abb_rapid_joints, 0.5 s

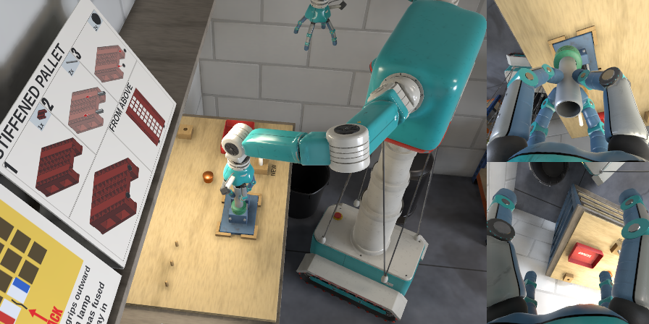R joints 93 34 -62 100 100 -100 -3, 391 -47 360, 0 0 -100, 0 100 0, 126, tips 0 -73 123, 72 0 123, 0 72 123, -72 0 123. L joints 40 110 -59 99 -73 69 51, 329 603 242, 1 1 -100, 64 76 1, 18, tips 0 16 122, 16 0 121, 0 -15 121, -16 0 122. Torso joints 531. Base. Camera -129 1388 1388, 33 -58 -74, -87 -49 0
T_ROB_R: MoveAbsJ [93.4,33.7,-62.1,100.3,99.8,-100.5,-2.9], vmax, fine, tool0;
T_ROB_R: g_MoveTo 126.1;
T_ROB_R: Set_thumb [0.0,-72.6,123.2];
T_ROB_R: Set_index [72.4,0.0,123.3];
T_ROB_R: Set_middle [0.0,72.4,123.3];
T_ROB_R: Set_ring [-72.4,0.0,123.3];
T_ROB_L: MoveAbsJ [40.2,110.0,-58.9,99.3,-73.2,69.1,51.3], vmax, fine, tool0;
T_ROB_L: g_MoveTo 17.9;
T_ROB_L: Set_thumb [0.0,15.9,121.7];
T_ROB_L: Set_index [15.7,0.0,121.3];
T_ROB_L: Set_middle [0.0,-15.4,121.5];
T_ROB_L: Set_ring [-15.6,0.0,121.8];
Set_torso [531.3];
Set_base [0.0,0.0,0.0];

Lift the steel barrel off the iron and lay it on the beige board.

T_ROB_R: MoveAbsJ [93.5,33.7,-62.0,100.3,99.9,-100.5,-2.9], vmax, fine, tool0;
T_ROB_R: Set_ring [-72.3,0.0,123.3];
T_ROB_L: MoveAbsJ [32.4,103.7,-68.6,90.7,-73.3,52.8,42.5], vmax, fine, tool0;
T_ROB_L: g_MoveTo 3.0;
T_ROB_L: Set_thumb [0.0,-2.2,110.5];
T_ROB_L: Set_index [-7.3,1.0,107.2];
T_ROB_L: Set_middle [0.0,9.9,104.2];
T_ROB_L: Set_ring [10.0,0.0,104.1];
Set_torso [530.4];
Set_base [0.1,0.1,0.0];
